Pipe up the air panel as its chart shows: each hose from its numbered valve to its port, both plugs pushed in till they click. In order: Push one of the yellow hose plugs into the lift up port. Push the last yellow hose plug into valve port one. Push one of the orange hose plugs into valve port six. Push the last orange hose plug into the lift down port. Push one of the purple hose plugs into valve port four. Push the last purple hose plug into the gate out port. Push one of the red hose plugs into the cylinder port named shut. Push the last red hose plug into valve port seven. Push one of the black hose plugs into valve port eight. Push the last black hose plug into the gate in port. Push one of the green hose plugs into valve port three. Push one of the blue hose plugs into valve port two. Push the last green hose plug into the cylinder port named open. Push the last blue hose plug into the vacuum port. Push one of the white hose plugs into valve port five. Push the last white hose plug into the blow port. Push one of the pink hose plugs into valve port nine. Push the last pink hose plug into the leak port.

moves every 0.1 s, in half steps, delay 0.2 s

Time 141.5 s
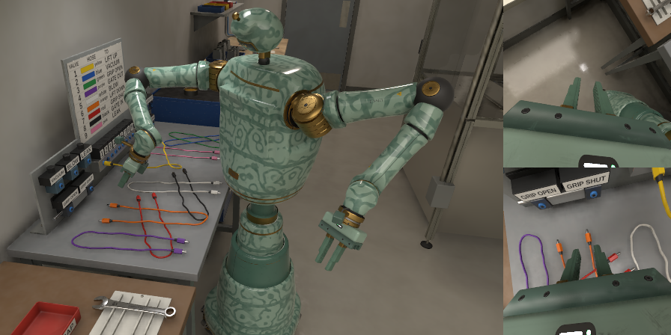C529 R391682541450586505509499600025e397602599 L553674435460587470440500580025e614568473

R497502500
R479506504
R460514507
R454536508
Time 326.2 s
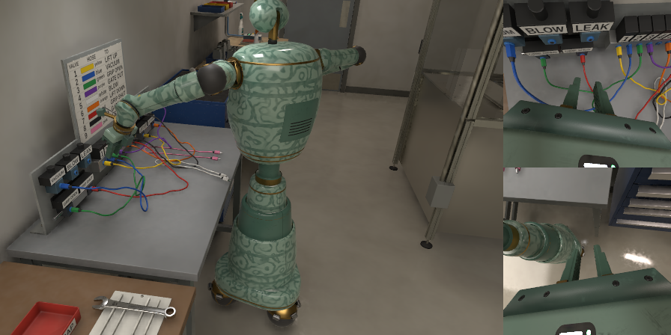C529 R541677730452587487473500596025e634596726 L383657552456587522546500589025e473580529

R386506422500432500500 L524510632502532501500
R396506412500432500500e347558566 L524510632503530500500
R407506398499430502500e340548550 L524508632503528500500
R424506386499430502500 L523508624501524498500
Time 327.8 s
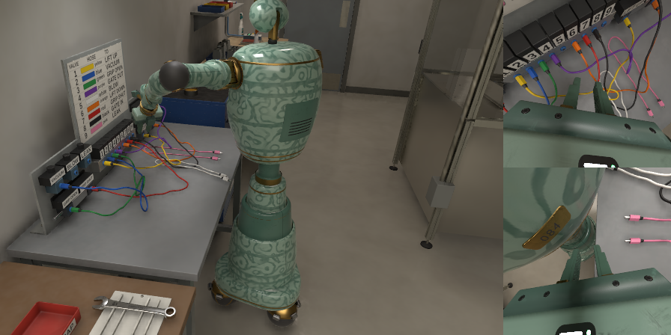C529 R499681670506587450401500489025e547627747 L394661613469587540579500561025e444581536

L502498497
hold
hold
hold
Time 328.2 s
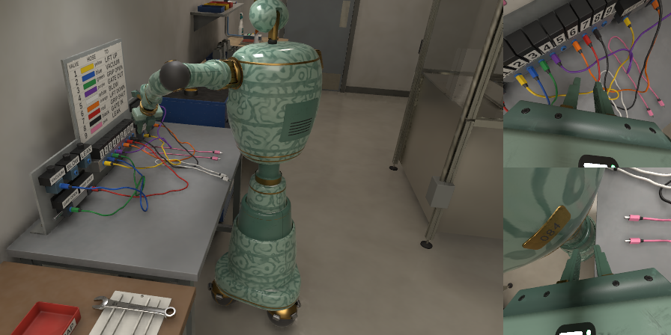C529 R499681670506587450401500489025e547627748 L394661613469586540579500561025e444581535

hold
B499502505
B498505516
B496509528
B494512539
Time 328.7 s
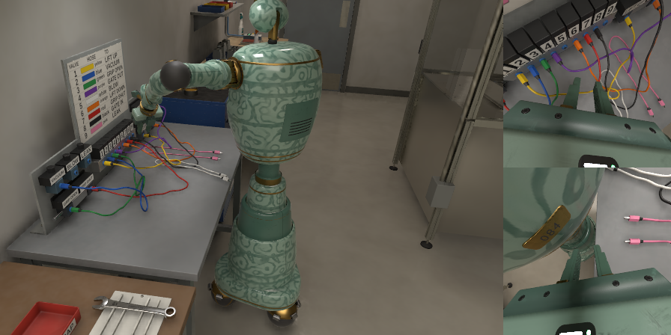C529 R499681669506587450401500488025e546627747 L394661611469587539578500562025e445581535

L500500497501500498500 B492515548
B490518558
B489520565
B488522572
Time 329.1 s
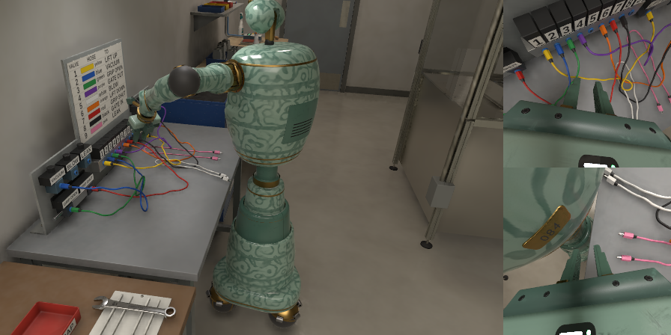C529 R492681659512587451403500476025e531627743 L395661588464587535570500571025e454581521

B487523576
B486524579
B486524579
B487524578
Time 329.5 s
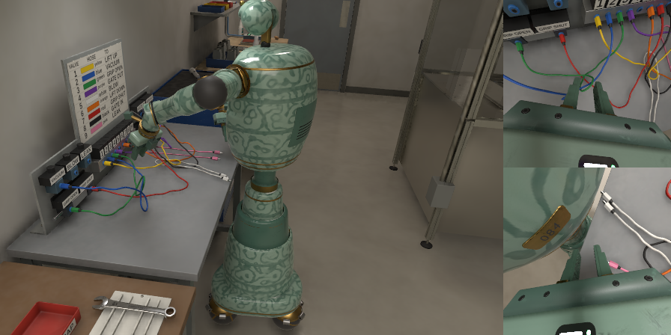C529 R483681640523587455410500455025e505627732 L405661550458587527553500585025e475580498

B487523575
B488521570
B489519563
B491517556
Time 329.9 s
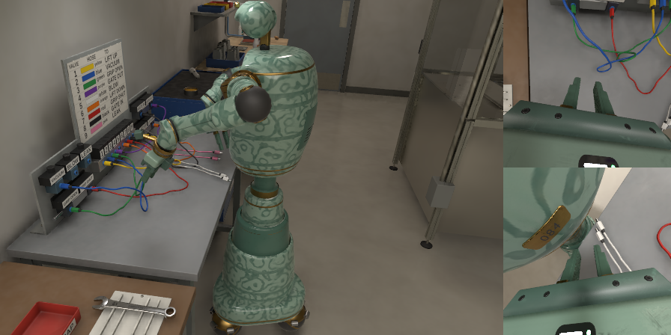C529 R479681618532587462423501436025e479627712 L423661513453587517532499595025e504580478

B493514546
B494512536
B496508524
B498504512
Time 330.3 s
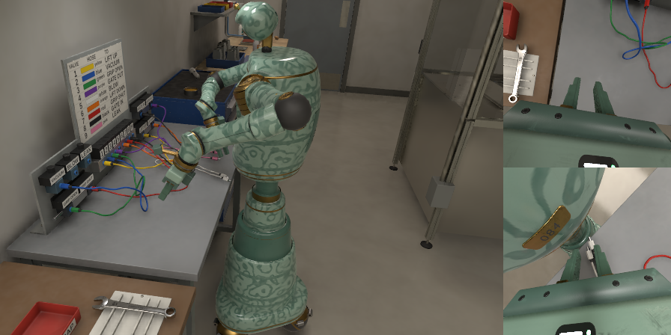C529 R479681603538587467434500425025e463627695 L441661490451587509517499599025e528580468

hold
hold
hold
hold
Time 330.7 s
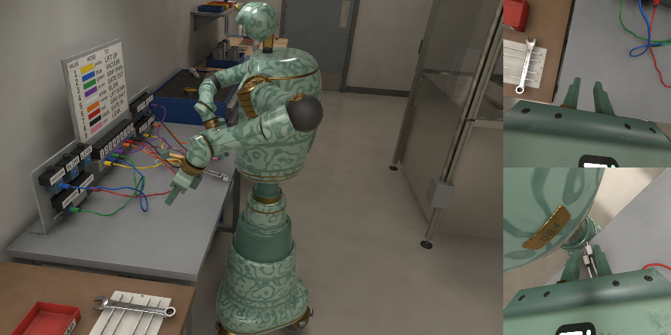C529 R480681600539587468436500423025e460627689 L445661486450587507514500599025e535580466

hold
hold
R500504502
R502532502
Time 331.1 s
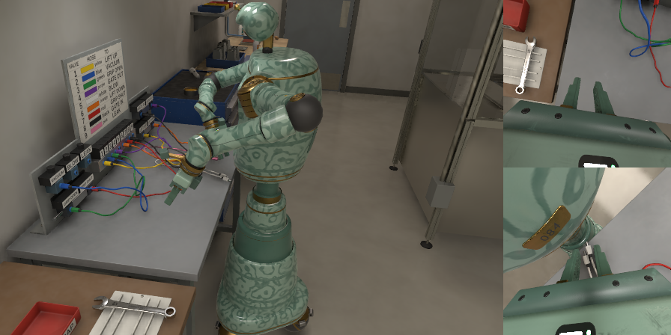C529 R480681600539587468436500423025e460627690 L445661486450587507514500599025e534580466

R504560501
R502570502
R502564502
R500538502
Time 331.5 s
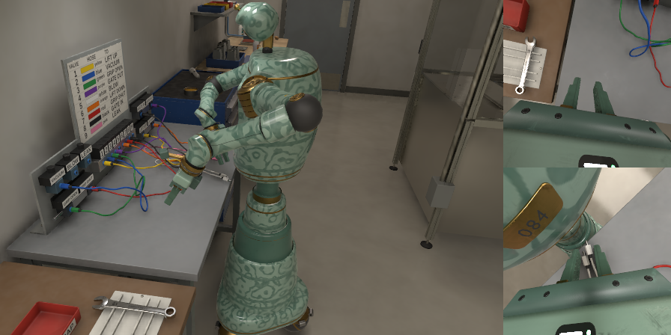C529 R480690601539587468436501423025e462631689 L445661486450587507514500599025e534580466

hold
hold
hold
hold
hold
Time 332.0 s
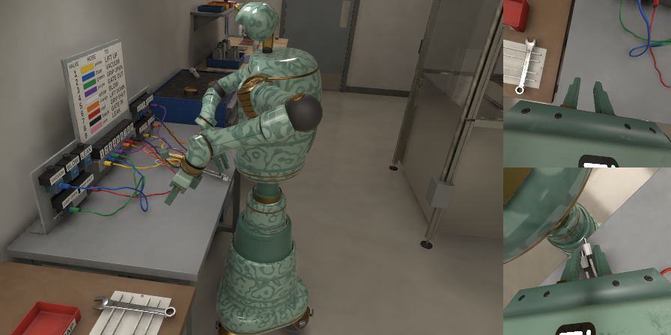C529 R480697601539587468436500423025e465636689 L445661486450587507514500599025e534580466

R500498498
hold
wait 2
R502476500500496500500
R502454500500494500500
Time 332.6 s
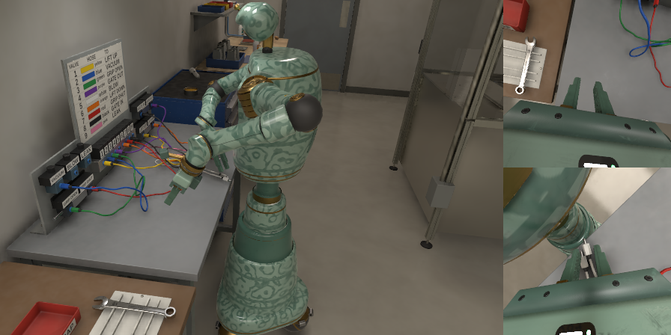C529 R480696601539587468436500423025e464636689 L445661486450587507514500599025e534580466

R499450490498492500500
R495460478498490500500
R492490471500492500500
R492522473500494500500
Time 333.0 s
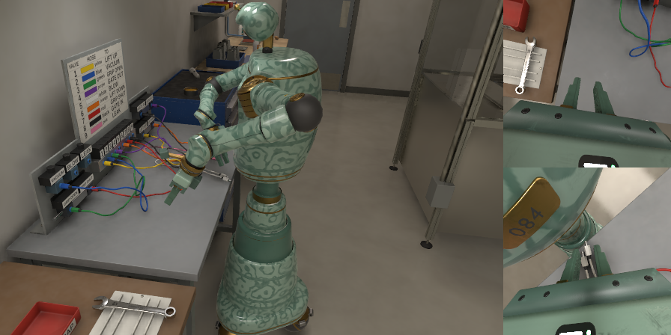C529 R480689600540587469439500421025e461632688 L445661486450587507514500599025e534580466

R496544482
R499554494
R500556502
R503554506
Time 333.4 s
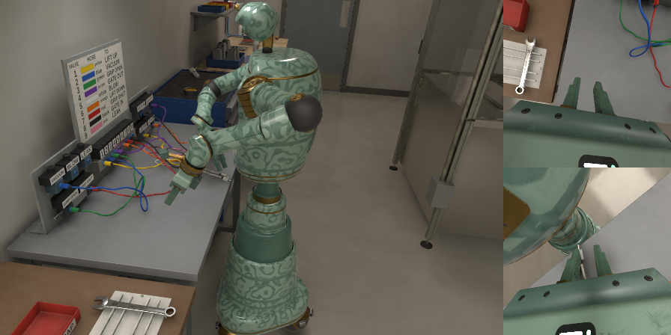C529 R479692594541586471443500418025e460634682 L444661486450587507514500599025e534580466

R513542518
R522528531
R518524526
R510526513
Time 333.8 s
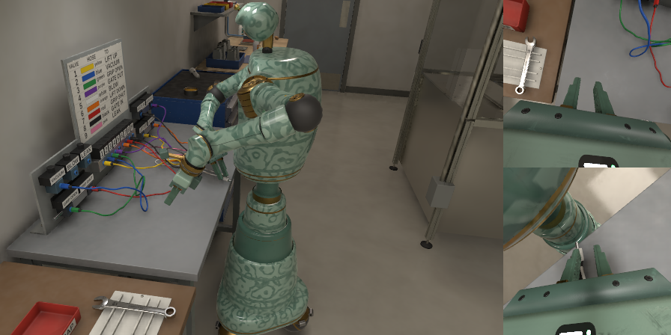C529 R480704597541586471443499418025e464640682 L444661486450587507514500599025e534580466

R505526505502500500500
hold
R502516498500500502474
R502514500498500502500
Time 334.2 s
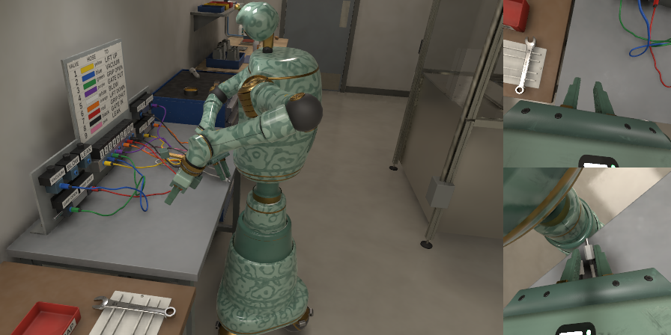C529 R482706600542586471443501418026e466641685 L445661486450587507514500599025e534580466

hold
R500516500
hold
hold
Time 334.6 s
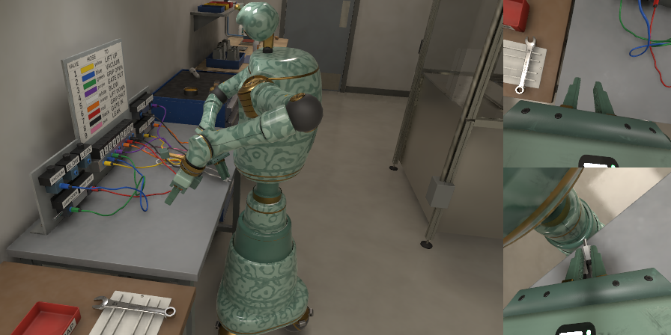C529 R482706600542586471443500418014e466641685 L445661486450587507514500599025e534581466

hold
hold
R500516500500500502511
hold
R502514502
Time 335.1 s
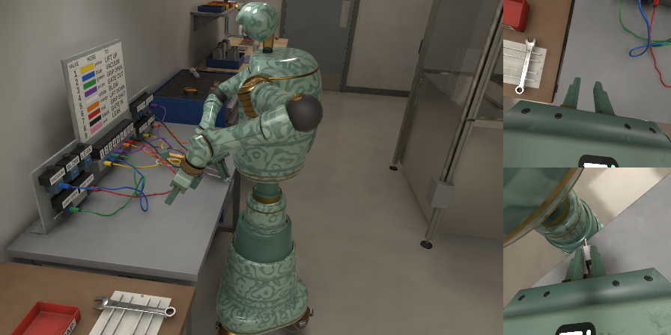C529 R482706600542586471443500418017e466642685 L445661486450587507514500599025e534581466

R501498504
R499476504
R497454505
R494448503
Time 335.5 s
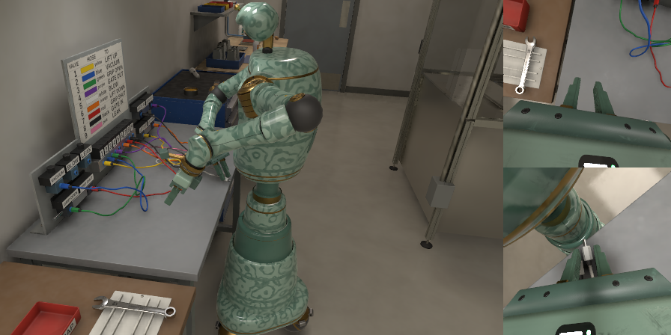C529 R482705600542586472443501418025e466641685 L445661486450587507514500599025e534581466

R496464503
R498486502
hold
R500500500
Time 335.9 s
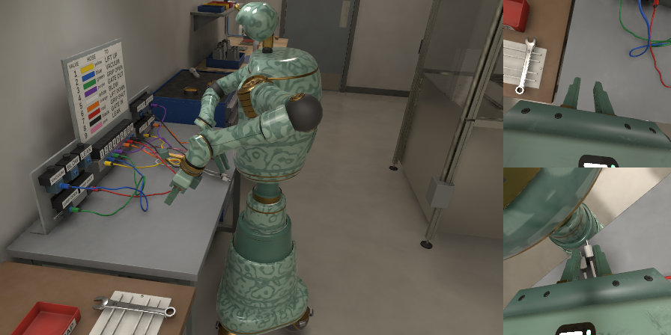C529 R481697600541586471443500418025e463636687 L445661486450587507514500599025e534580466

hold
R500494500
R500474500
R500454498
R497446494500498500500
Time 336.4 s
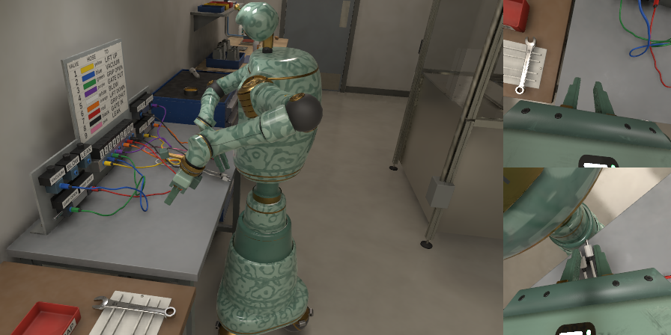C529 R481696601541586471443500418025e463636687 L445661486450587507514500599025e534580466

R494452485
R487470467500498500500
R482492456500498500500
R482512456500498500500
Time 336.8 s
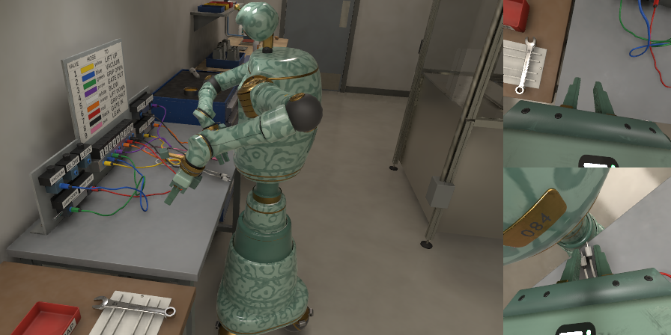C529 R480686599541586471444500417025e459630686 L445661486450587507514500599025e534580466

R485528466
R494544483
R499554496
R500558500
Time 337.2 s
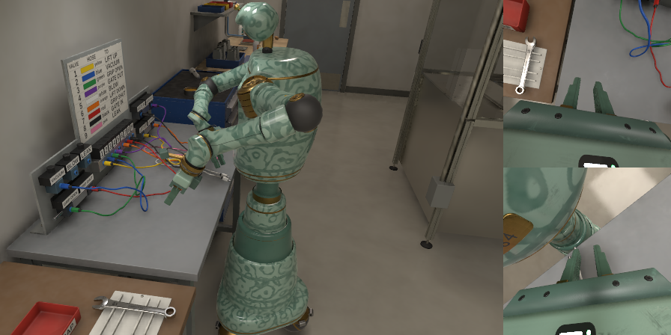C529 R477687591542586472445500417025e457631677 L444661486450587507514500599025e534580466

R503556504
R510546517
R521532531
R528518541
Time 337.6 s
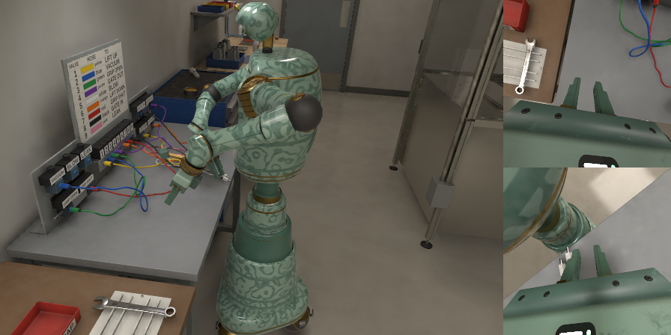C529 R476700590542586472445500417025e460638675 L445661486450587507514500599025e534580466

R526512541
R518518528
R510526517
R508528511
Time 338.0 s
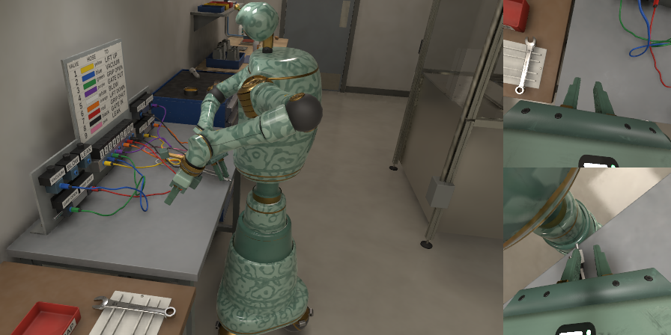C529 R481704597541586471444499417024e464640683 L445661486450587507514500599025e534580466

R508528511502498500477
hold
hold
R499500496500500500514
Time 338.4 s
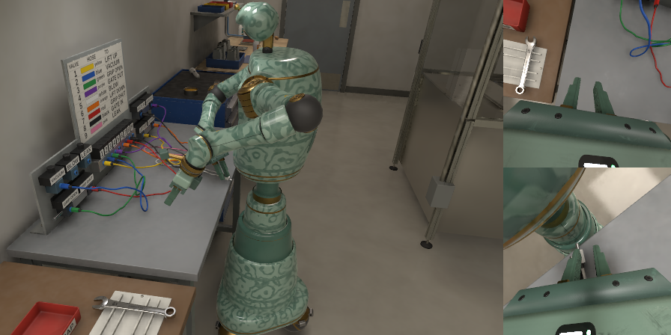C529 R482704598543586471444499417019e465641684 L445661486450587507514499599025e534580466

R500500498
hold
hold
hold
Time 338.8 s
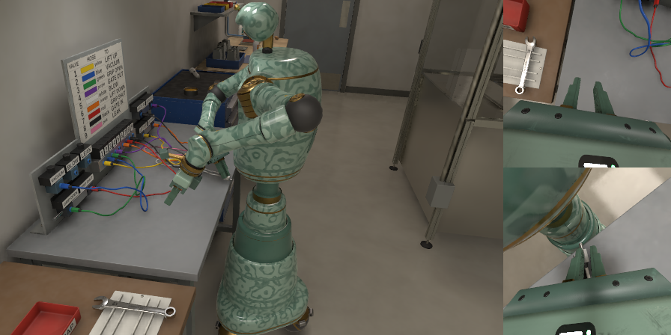C529 R482704599544585472445501417013e465640685 L445661486450587507514500599025e534581466

hold
hold
hold
hold
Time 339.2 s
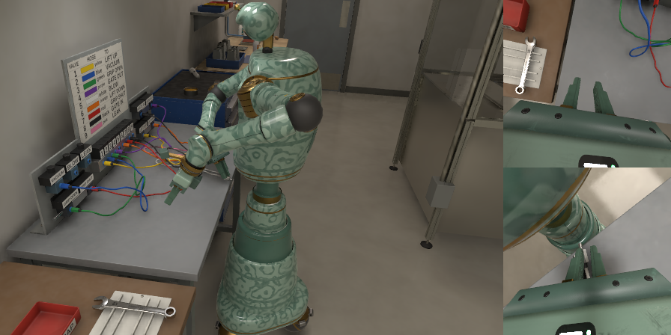C529 R482704599544585471445500417014e465640685 L445661486450587507514500599025e534580466

R500500500500500500511
hold
hold
R498484502
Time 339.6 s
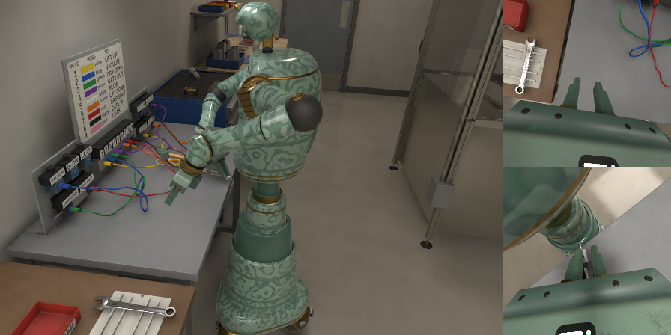C529 R482704599544585471445500417025e465640685 L445661486450587507514500599025e534580466

R496464503
R495450505
R494448503
R496462503
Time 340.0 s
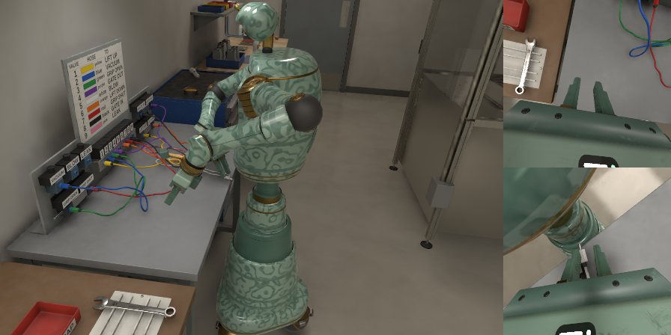C529 R482702600544585472445500417025e464638685 L445661486450587507514500599025e534580466

hold
hold
hold
R518518498500494502500
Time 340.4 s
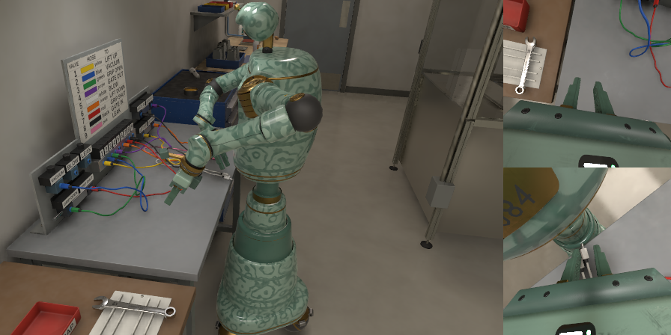C529 R481693600543586471445500417025e462634687 L445661486450587507514500599025e534580466

R532536498500490502500
R536546497500490502500
R528550500500490502500
R509548505
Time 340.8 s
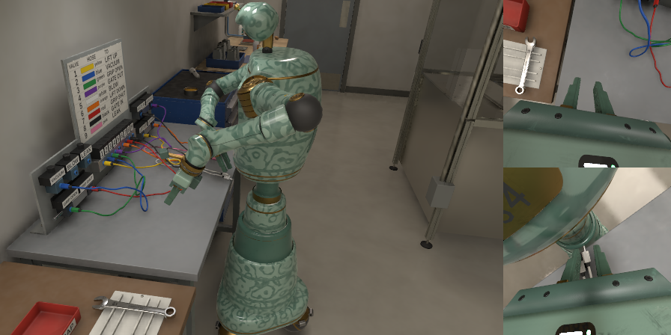C529 R484697600544586473448500415025e463636685 L445661486450587507514500599025e534580466

R489540512
R478524515
R474508514
R481500511
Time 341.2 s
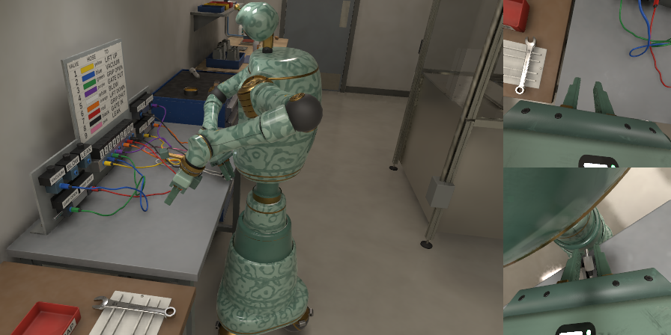C529 R487706600545586475452500412025e466642684 L445661486450587507514500599025e534580466

hold
hold
hold
R500500500500500500475
